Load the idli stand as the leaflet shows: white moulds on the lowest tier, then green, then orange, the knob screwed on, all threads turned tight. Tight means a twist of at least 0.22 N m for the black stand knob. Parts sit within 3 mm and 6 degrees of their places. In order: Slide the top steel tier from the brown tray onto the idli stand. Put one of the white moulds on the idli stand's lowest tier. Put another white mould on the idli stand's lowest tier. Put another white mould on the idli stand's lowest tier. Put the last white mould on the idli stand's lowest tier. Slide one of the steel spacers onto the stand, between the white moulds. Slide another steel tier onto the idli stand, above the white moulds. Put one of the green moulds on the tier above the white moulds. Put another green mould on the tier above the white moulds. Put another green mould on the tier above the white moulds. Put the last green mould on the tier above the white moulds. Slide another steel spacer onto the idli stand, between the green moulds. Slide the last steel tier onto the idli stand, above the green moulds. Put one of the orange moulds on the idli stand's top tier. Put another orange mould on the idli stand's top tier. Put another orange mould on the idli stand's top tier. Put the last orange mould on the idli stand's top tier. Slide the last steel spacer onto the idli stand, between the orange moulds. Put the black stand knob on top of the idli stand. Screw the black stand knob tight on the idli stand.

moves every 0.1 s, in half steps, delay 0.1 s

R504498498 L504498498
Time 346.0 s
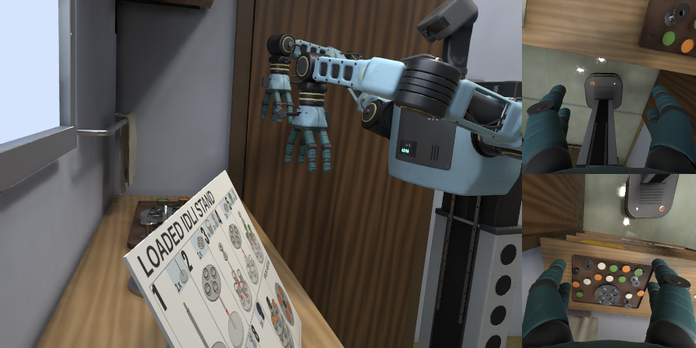C509 R510511595500600500537500407112t519434631i519566631m481566631r481434631e574466636 L527533510500600500464500593112t519566631i519434631m481434631r481566631e571488447

B503501505
B511505518
L500500496 B521510535
R496500490 B530515550
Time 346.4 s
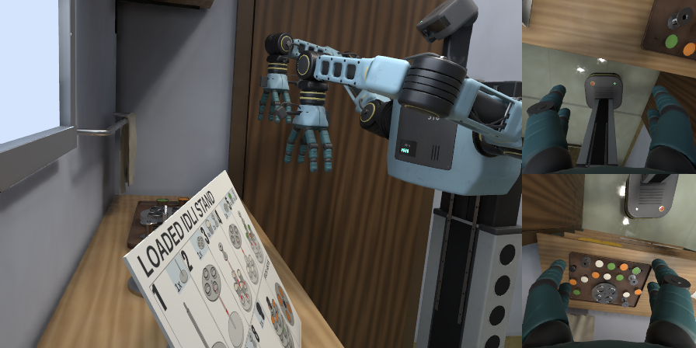C509 R507511590500600500540500408112t519434631i519566631m481566631r481434631e571466634 L527532505500600499461500592112t519566631i519434631m481434631r481566631e571488445

B537518561
L498502494 B541520568
B541520569
B538519564
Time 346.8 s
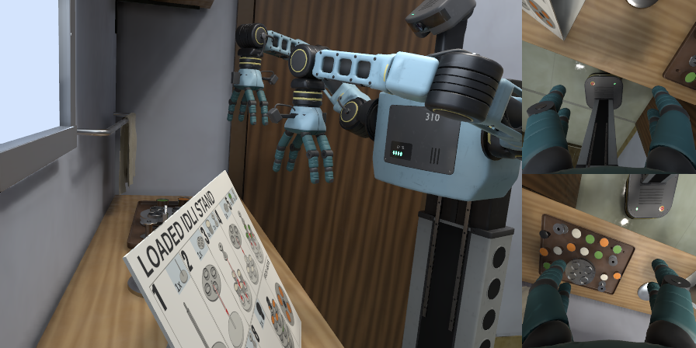C509 R486511552500600500556500417112t519434631i519566631m481566631r481434631e544466610 L521533473501600500445500583112t519566631i519434631m481434631r481566631e576488424

B532516553
B523511539
B513506522
hold
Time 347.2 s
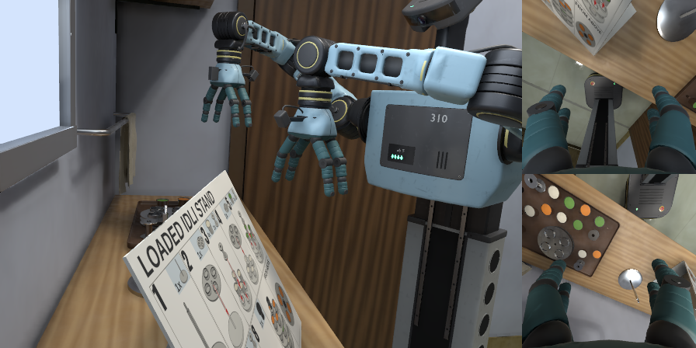C509 R476511522500600501567500426112t519434631i519566631m481566631r481434631e523467585 L522533448500600501433500575112t519566631i519434631m481434631r481566631e584488406

hold
hold
hold
hold
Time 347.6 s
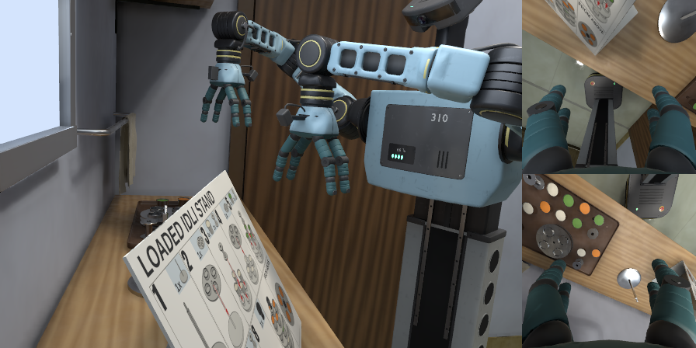C509 R476511523500600500567500426112t519434631i519566631m481566631r481434631e522467583 L523532449500600500433500574112t519566631i519434631m481434631r481566631e585488405

hold
hold
hold
R491516514500508500500t500506500i500494500m500494500r500506500
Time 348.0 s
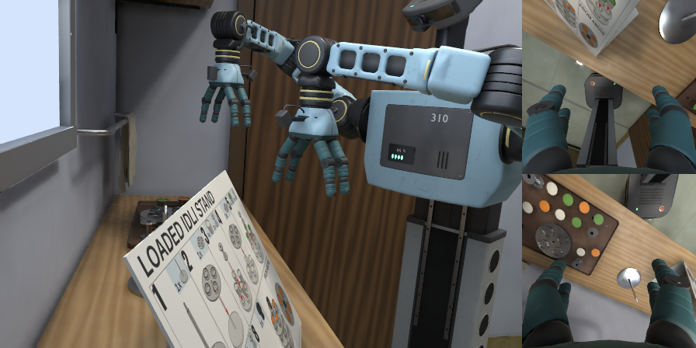C509 R476511522500600500567500426112t519434631i519566631m481566631r481434631e521466583 L522533448500600500433500574112t519566631i519434631m481434631r481566631e585488405

R477534524500518500500t500512500i500488500m500488500r500512500
R461560539500530500500t500511500r500511500
R450576550500536500500t500511500i500489500m500489500r500511500
R445586559501540503500t500511500i500489500m500489500r500511500
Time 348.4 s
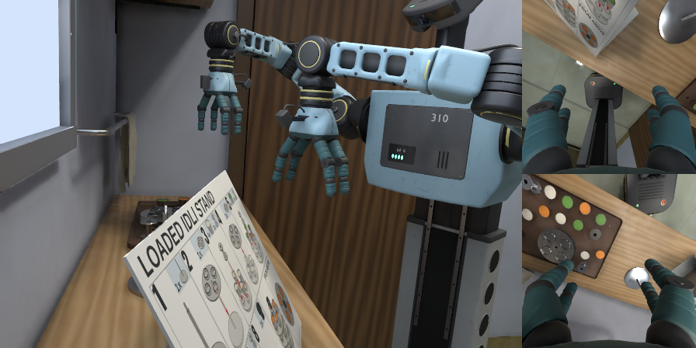C509 R471518526501600500558499418093t519446631i519555631m481555631r481445632e521468584 L522533448500600500433500574112t519566631i519434631m481434631r481566631e585488405

R444588563501542503500t500511500i500489500m500489500r500511500
R445588565501544503500t500511500i500489500m500489500r500510500
R447588566501544503500t500511500i500490500m500490500r500510500
R448586569502544501500t500511500i500489500m500489500r500511500
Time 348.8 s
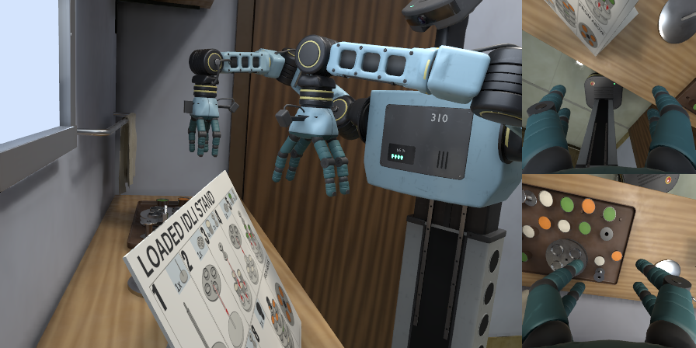C509 R461534537501600499535499407067t519460631i519542632m481542632r481457632e520472586 L522533448500600500433500574112t519566631i519434631m481434631r481566631e585488405

R450586569502542501500t500511500i500489500m500489500r500511500
R450586569501542503500t500505499i500489499m500489499r500511499
R453586568501542503500t500505499i500495499m500495499r500505499
R458588566501544503500t500501500
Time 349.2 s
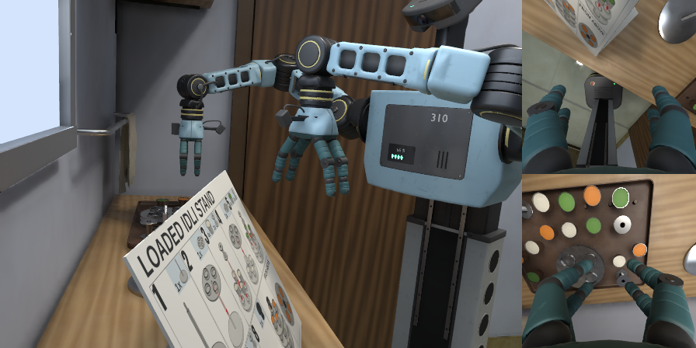C509 R450552550501600499507499400042t519471631i519530631m481530631r481470631e516478586 L522533448500600500433500574112t519566631i519434631m481434631r481566631e585488405

R463588563501544503500t500505499i500494499m500494499r500506499
R467590556501542503500t500501500i500498500m500498500r500503500
R475588546501540503500t500504499i500493499m500493499r500507499
R483574530501532503500t500499501i500500501m500500501r500500501
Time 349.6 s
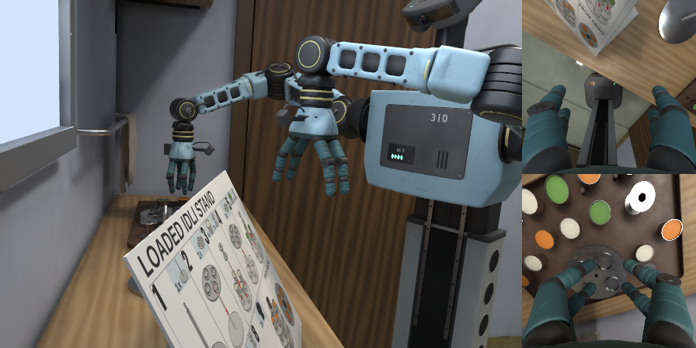C509 R444567560501600499482499402036t519474630i519526630m481526630r481474630e511485586 L522533448500600500433500574112t519566631i519434631m481434631r481566631e585488405

R495554515501522503500
R500528506501512503500
hold
R502502501i500501500m500501500r500499500
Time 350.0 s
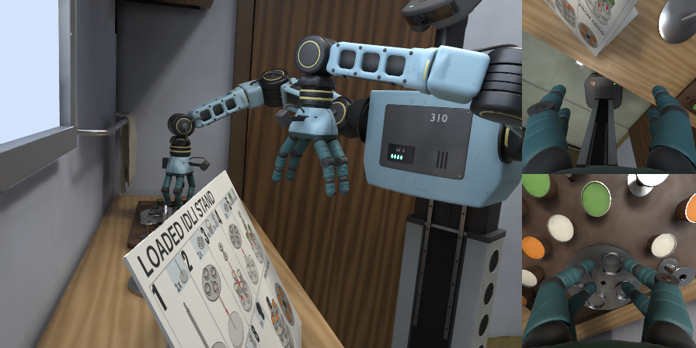C509 R443575563500600500472500404037t519473631i519526631m481526631r481474631e509488586 L522533448500600500433500574112t519566631i519434631m481434631r481566631e585488405

hold
hold
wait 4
R504496499
R507496498
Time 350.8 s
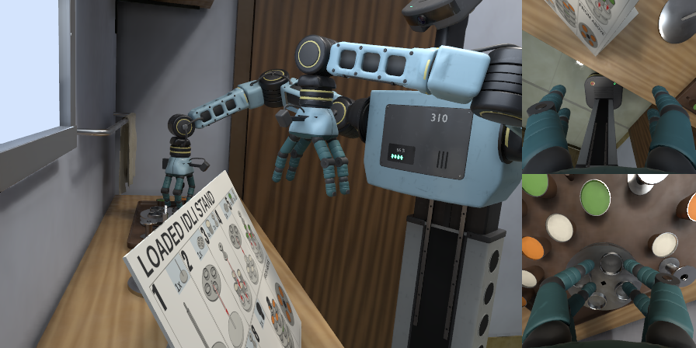C509 R442575563500600500472500404038t519473631i519527631m481527631r481473631e509488586 L522533448500600500433500574112t519566631i519434631m481434631r481566631e585488405

hold
R504496499
hold
hold
hold
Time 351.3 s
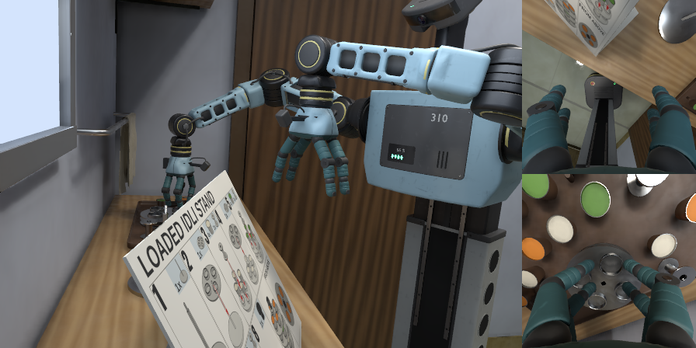C509 R443575562500600500472500404038t519473631i519527631m481527631r481473631e509488586 L522533448500600500433500574112t519566631i519434631m481434631r481566631e585488405

R503514497
R502530494
R501540496
R501536498
R503522499
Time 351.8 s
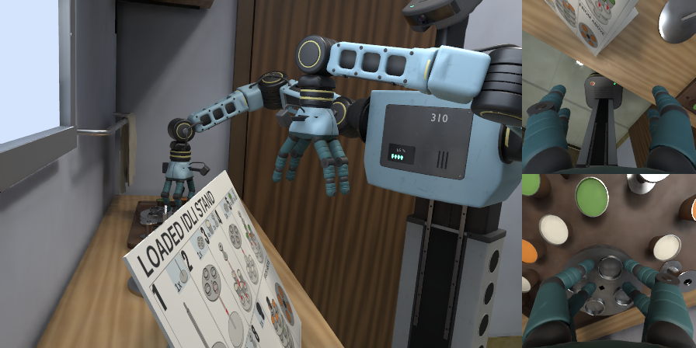C509 R443579562500600500472500404038t519473631i519527631m481527631r481473631e508491585 L522533448500600500433500574112t519566631i519434631m481434631r481566631e585488405

R503508499
hold
Rt500507500i500493500m500493500r500507500
Rt500513500i500487500m500487500r500513500
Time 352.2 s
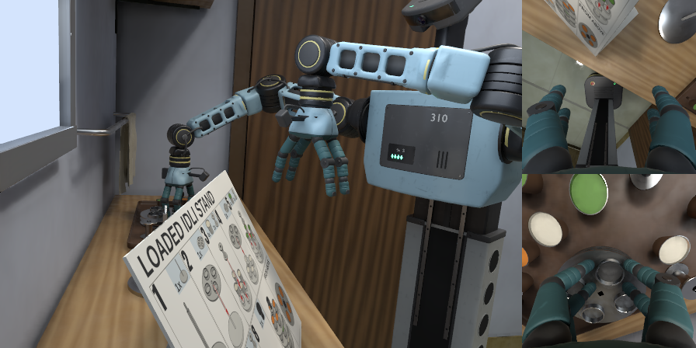C509 R443582562500600500472500404038t519473631i519527631m481527631r481473631e507492585 L522533448500600500433500574112t519566631i519434631m481434631r481566631e585488405

Rt500507500i500493500m500493500r500507500
Rt500505498i500491497m500491497r500509497
Rm500494497
Rt500507497i500489496m500491497r500509497
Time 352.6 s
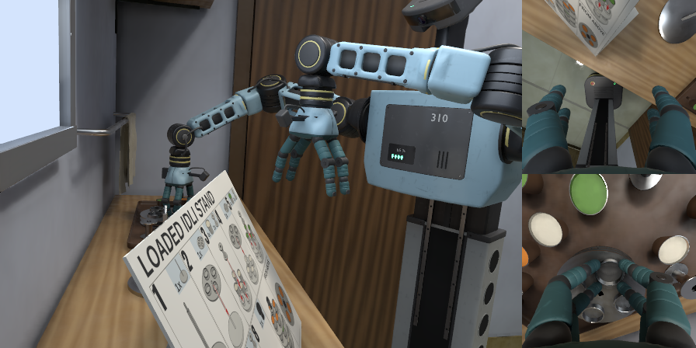C509 R443582562500600500472500404021t519482631i519519631m481517631r481483630e507492585 L522533448500600500433500574112t519566631i519434631m481434631r481566631e585488405

Rt500506499i500491498m500492498
Rt500505499i500492498m500493498r500507498
Rt500506499i500490498m500491498r500508498
Rt500506498i500489497m500490497r500509497
R502498501500498500500t500507498i500488496m500489496r500510496
R503482499500496500500t499508497i500487495m500488495r500512495
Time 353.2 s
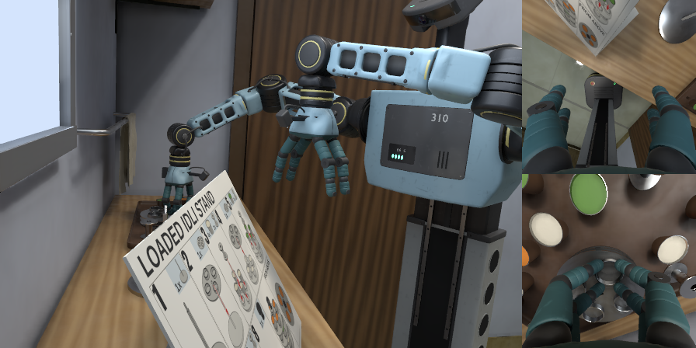C509 R443581562500600500472500404014t519485630i519515630m481514630r481486630e507492585 L522533448500600500433500574112t519566631i519434631m481434631r481566631e585488405

R503460491500490500500t499509497i500485494m500487494r500513495
R504436465502478501500t499509496i500484493m500485494r500514494
R506424436502466501500m500486494
R507424407500458500500t499510496i500483493m500484493r500516493
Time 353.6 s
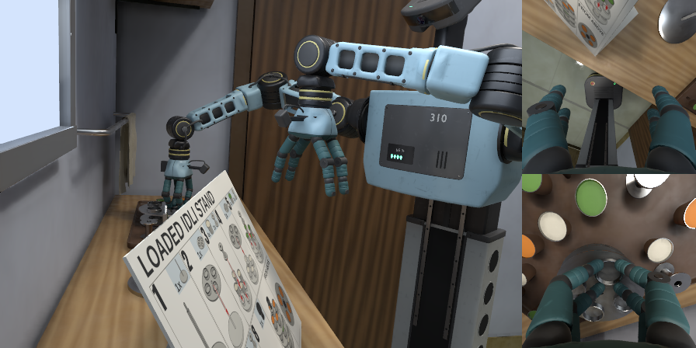C509 R442575558500600500480500402014t519485630i519515630m481514630r481486630e508490585 L522533448500600500433500574112t519566631i519434631m481434631r481566631e585488405

R508430393500454500500t499512495i500481492m500483492r500518492e483540494
R510438387500454500500t499513495i500480491m500481491r500519491e477582494
R513442392500456500500e470652483
R516444395497458501500e463676455
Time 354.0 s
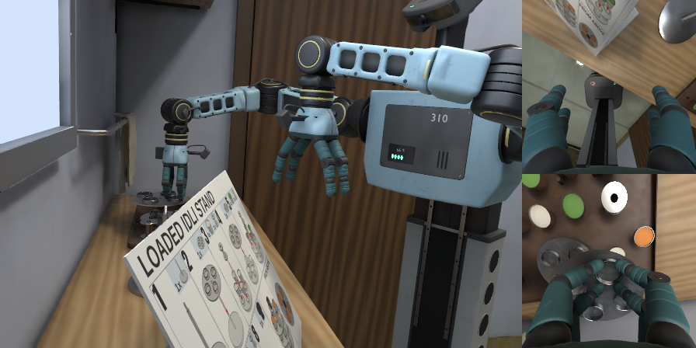C509 R444562537500600501511501401013t520486630i519515630m481514630r481486630e505501584 L522533448500600500433500574112t519566631i519434631m481434631r481566631e585488405

R520444390497456501500t499512495e456646427
R526444384499454502500e454582416
R530444379502452501500e455532418
R535446383502452501500i500481492m500482492r500518492e457502423
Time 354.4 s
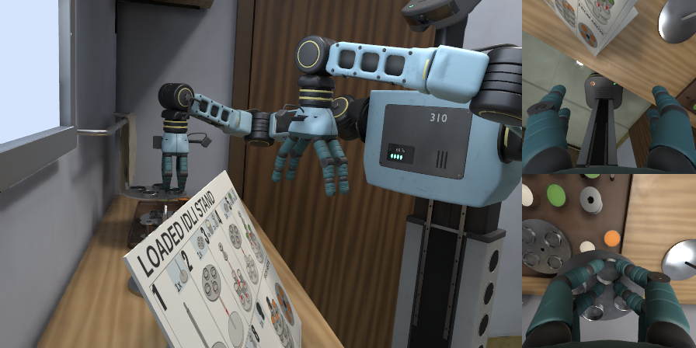C509 R447553521500600500534500406013t520486630i519515630m481514630r481486630e499519575 L522533448500600500433500574112t519566631i519434631m481434631r481566631e585488405

R538452388500454500500e461486429
R540458393497454501500e466480433
R540464393497454501500e470472434
R543470392497454501500e474472431
